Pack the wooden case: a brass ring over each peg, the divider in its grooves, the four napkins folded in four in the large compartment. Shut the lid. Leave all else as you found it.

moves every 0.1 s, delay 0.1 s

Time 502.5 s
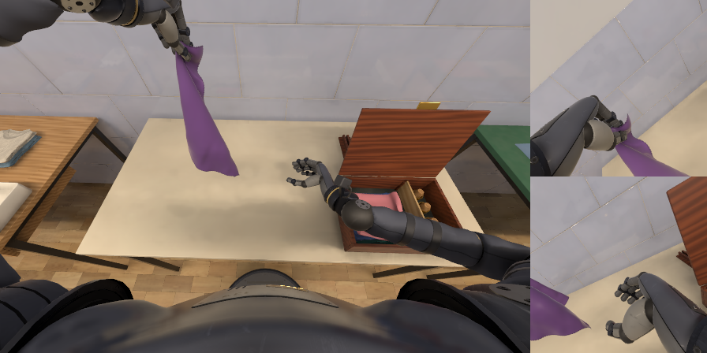C558 R522622332416542535538500592045t515517624i521577625m504577625r487578622l472579610e624593258 L457548360506594533483534407000t515460625i520450625m505451625r487453622l473451610e380528284 E500557

hold
hold
hold
hold
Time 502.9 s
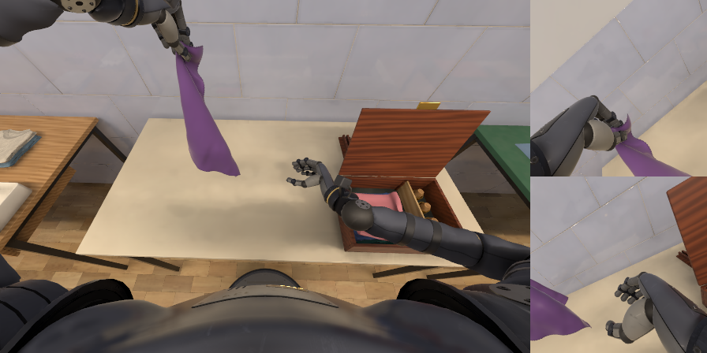C558 R522622332416542535538500592045t515517624i521577625m504577625r487578622l472579610e624593258 L457548360506594533483534407000t515460625i520450625m505451625r487453622l473451610e380528284 E500557

hold
hold
hold
hold
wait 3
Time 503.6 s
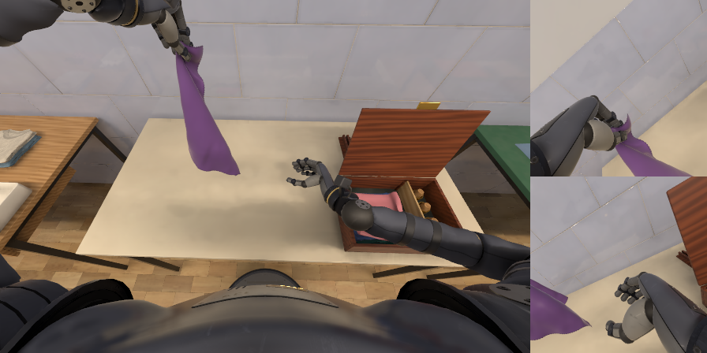C558 R522622332416542535538500592045t515517624i521577625m504577625r487578622l472579610e624593258 L457548360506594533483534407000t515460625i520450625m505451625r487453622l473451610e380528284 E500557

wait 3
L500500500500502500500
L500500499501504500500
L500500499501508500500
L500499499501511500500
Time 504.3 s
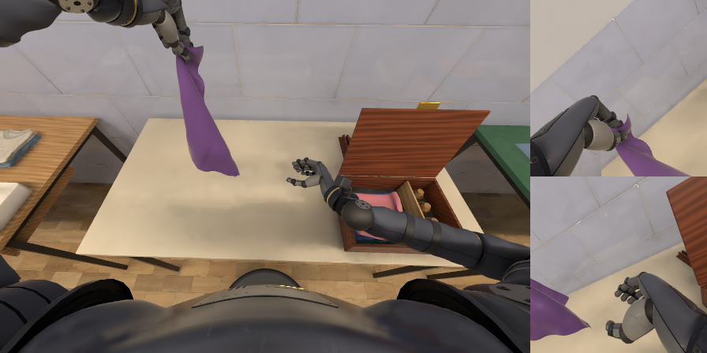C558 R522622332416542535538500592045t515517624i521577625m504577625r487578622l472579610e624593258 L458548360507594533480534408000t515460625i520450625m505451625r487453622l473451610e379529284 E500557

L500499499502511500500
L500500498502512500500
L501500498502513500500
L501499499502512500500
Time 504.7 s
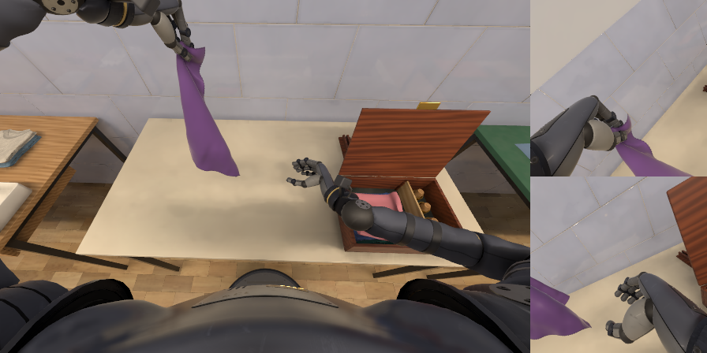C558 R522622332416542535538500592045t515517624i521577625m504577625r487578622l472579610e624593258 L458548360514593534462536415000t515460625i520450625m505450625r487453622l473451610e376532280 E500557

L500499499502512500500
L500500499501512500500
L501500499501512500500
L501500499502513500500
